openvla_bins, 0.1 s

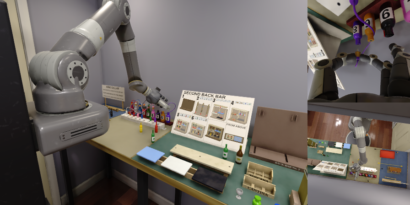R 95 31 1059, 74 54 40, -27 -31 91, 8, tips 0 -19 158, 30 95 176, 0 12 161, -30 95 176. Base. Camera 1275, 1 -97 -25

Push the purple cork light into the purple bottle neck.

128 128 128 128 128 128 0 128 126 130 128 127 128 128 131 131 128 126 129 128 128 128
